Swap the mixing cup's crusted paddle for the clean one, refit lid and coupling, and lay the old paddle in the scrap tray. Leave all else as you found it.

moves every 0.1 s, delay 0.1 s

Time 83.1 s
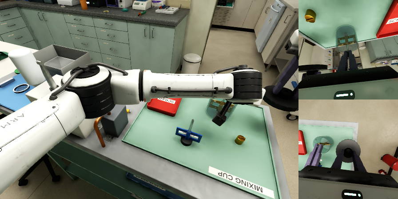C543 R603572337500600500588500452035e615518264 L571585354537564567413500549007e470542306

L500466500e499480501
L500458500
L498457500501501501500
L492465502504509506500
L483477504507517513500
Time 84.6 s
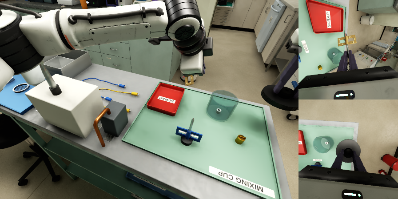C543 R603572337500600500588500452035e615518264 L540566360544574550524436573007e436521312

L477514504512530523500e488496499
L477517504512530524500e491498499
L479518504512530524500e493499499
L480519504512530523500e493500499
L480520504512530523500e494499499
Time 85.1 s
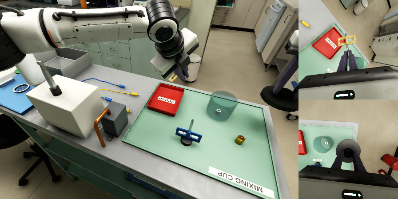C543 R603572337500600500587500452035e615518264 L528576362537582545581448528007e431521312

L481521504512530523500
L482522504512529523500
L482523504512529523500
L482521505512528522500
L484518504511526520500
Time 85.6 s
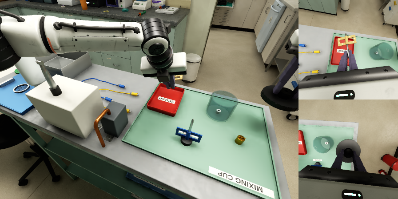C543 R603572337500600500588500452035e615518264 L518588365526585546594488469007e429521311

L488513503508519515500
L493508502504511509500
L497503501502505504500
L499501500501502501500
hold
